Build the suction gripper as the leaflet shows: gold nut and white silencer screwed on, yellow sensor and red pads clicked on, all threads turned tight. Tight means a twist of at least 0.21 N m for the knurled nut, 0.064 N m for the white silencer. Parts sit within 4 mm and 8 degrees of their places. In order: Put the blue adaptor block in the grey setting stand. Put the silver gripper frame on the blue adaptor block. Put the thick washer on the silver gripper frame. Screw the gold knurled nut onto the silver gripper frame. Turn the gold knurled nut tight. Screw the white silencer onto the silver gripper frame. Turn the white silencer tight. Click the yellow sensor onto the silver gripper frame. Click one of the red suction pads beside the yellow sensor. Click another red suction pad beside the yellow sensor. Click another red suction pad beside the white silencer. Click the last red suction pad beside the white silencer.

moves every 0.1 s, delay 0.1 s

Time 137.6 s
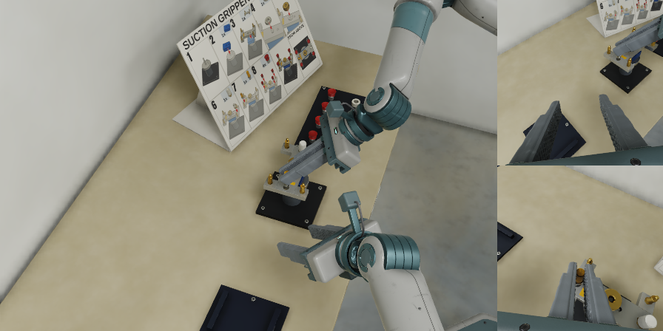C549 R520768471429571495492500600012e603697549 L523748418459568561583500556058e575709297

R502504501
R502504500
R501504500e498502498
R501505500
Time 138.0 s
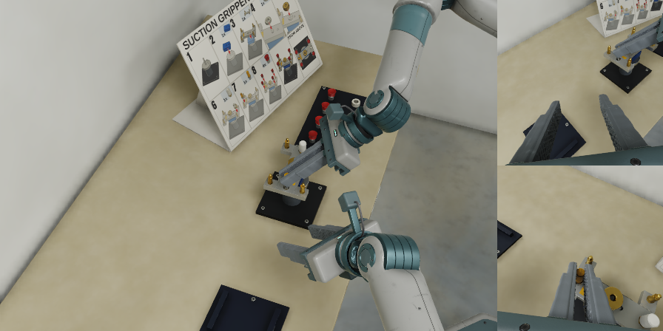C549 R520770471429571495493500600012e603698549 L523748418459568561583500556058e575709297

R501505501
R502504501
hold
hold
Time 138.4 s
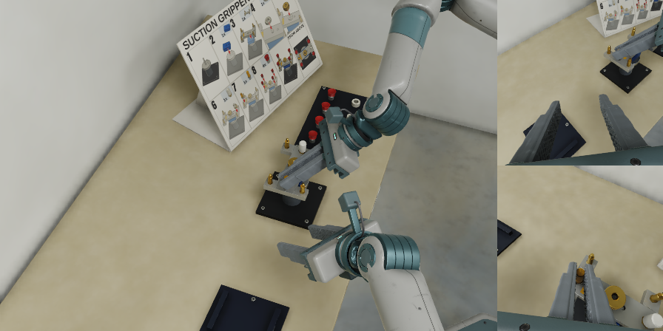C549 R520772471429571495492500600012e603699549 L523748418459568561583500556058e576709297

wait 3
R502499500
hold
hold
R502503500
R502507500
R502511500
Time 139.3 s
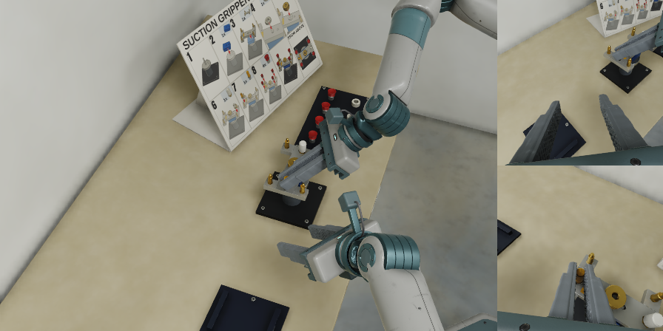C549 R520772471429570495493500600012e602699549 L523748418459568561583500556058e575709297

R502514500
R502515500
R502513500
R502505500
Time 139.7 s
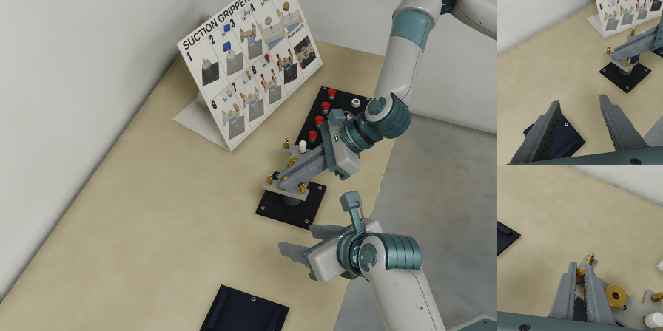C549 R520772471428569495493500600012e602701549 L524748418459568561583500556058e575709297

R502498500e501492499
R502496500
hold
R503496500500500499500
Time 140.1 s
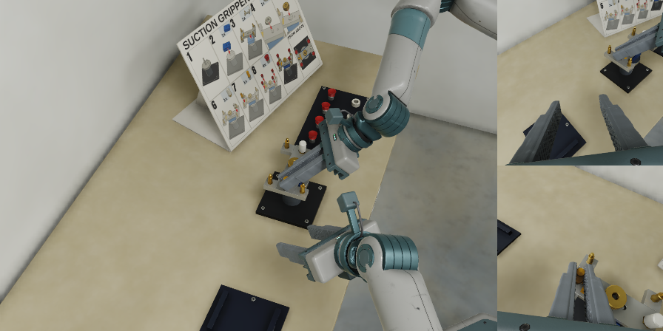C549 R520772471429571495492500600012e603699549 L523748419459568561583500556058e575709297

hold
hold
R503497500500500500510
R502498500500500500512
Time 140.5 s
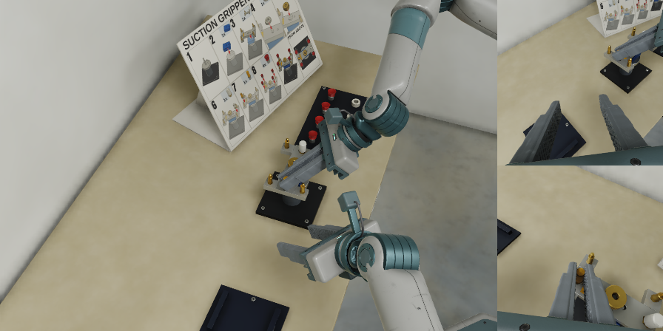C549 R520772471430571495493500600012e602699549 L523748418459568561583500556058e576709297

hold
R502499501
R501496501
R501490501
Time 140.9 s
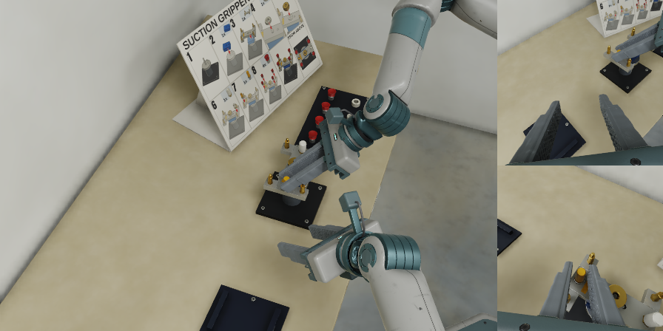C549 R520772471430571495492500600024e603698549 L523748418459568561583500556058e576709297

R501480501
R503472503500500500515e507481502
R506471512e512480508
R509474523e518483516
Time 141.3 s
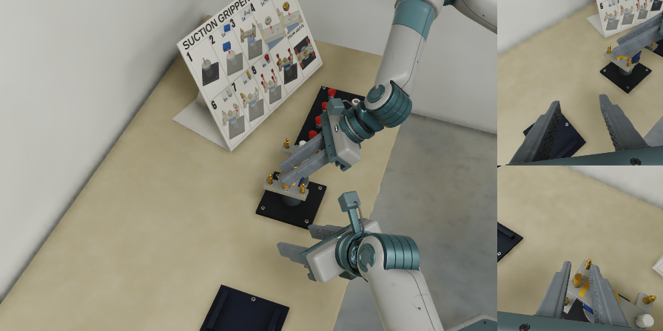C549 R521764472430571495493500600039e605693550 L523748418459568561583500556058e576709297

R513483539500501501500e527491530
R517491551499502501500e534498538
R520497559e540503543
R522498562500502500500e544505543
